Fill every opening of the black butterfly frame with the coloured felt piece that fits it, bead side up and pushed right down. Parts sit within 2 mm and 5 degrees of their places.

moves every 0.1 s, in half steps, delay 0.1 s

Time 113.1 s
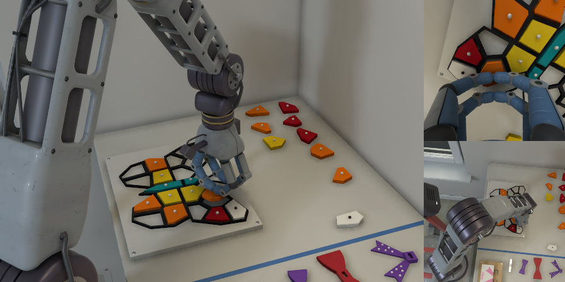C532 R501657462500600501428499570000t518491630i518507631m482505630r482493629e467526405

hold
R500500500
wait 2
R500504500500502500500
R499506502
R499512502500502500500
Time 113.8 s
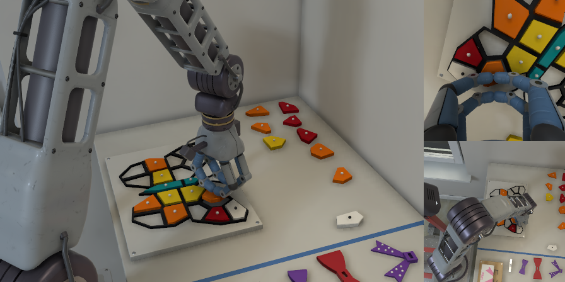C532 R501658462500600500429500571000t518491630i518507631m482505630r482493629e468527406

R500514500
R500516500
R500512500
R500508500
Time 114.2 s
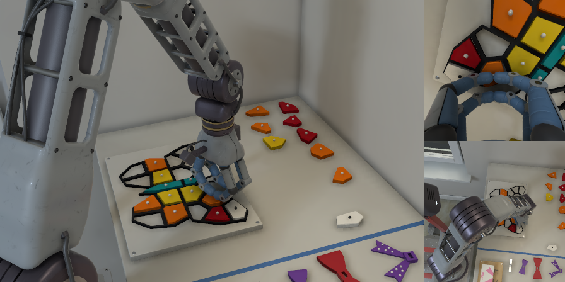C532 R501661462500600500429500571000t518491630i518507631m482505630r482493629e468527407

hold
hold
R500500500t500502500i500497499m500498499r500502499
R500498500t500500501i500499500m500499500r500501500
Rt500499500i500501500m500501500r500499500
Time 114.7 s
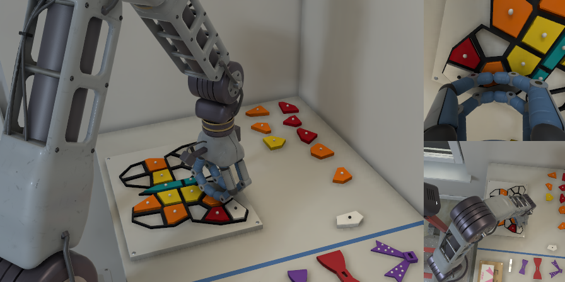C532 R501661462500600500429500571000t518491630i518507630m482505630r482493630e469528408

hold
Rt500498499i500502499m500501499r500499499
Rt500497500i500504500m500503500r500498500
Rt500494500i500507500m500508500r500494500
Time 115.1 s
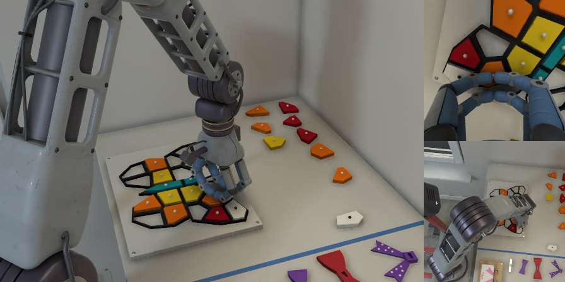C532 R501661462500600500429500571001t518490630i518508630m482507630r482492630e468528408

Rt500496501r500494501
hold
hold
R507492499
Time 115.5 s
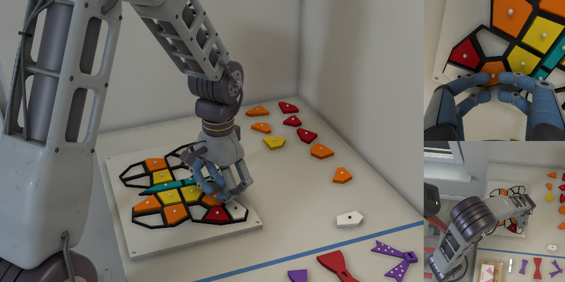C532 R501661462500600500429500571013t518485631i518514630m482514630r482486630e468528408

R515480496
R544476489
R579482479
R608490472498502499500
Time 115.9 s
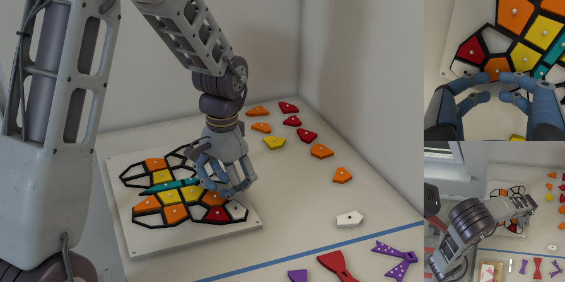C532 R504657461500600501429500571013t518485631i518515630m482514630r482485630e469527406

R617496470
R620500469500504500500
R623500468
R623500468
